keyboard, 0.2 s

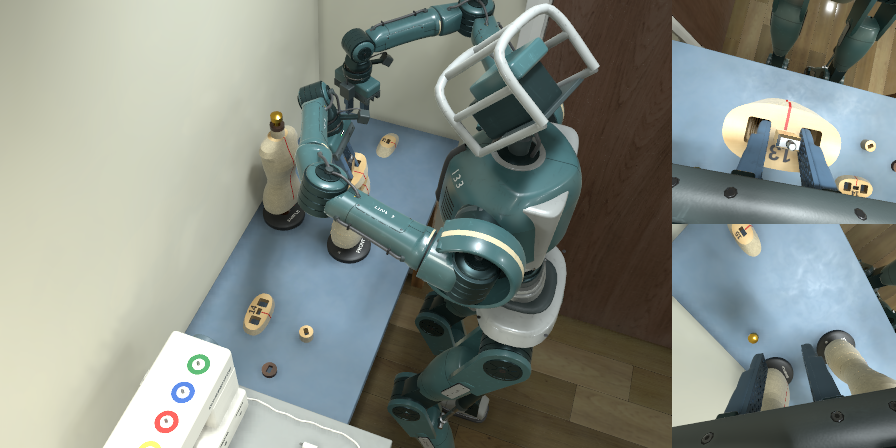R 55 1275 1388, 1 100 1, 71 0 -70, 38. L 37 1270 1193, 38 91 -14, -34 -1 -94, 29. Base. Camera 1567, 0 78 63, 100 0 0

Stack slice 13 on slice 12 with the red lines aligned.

L> f14 x3
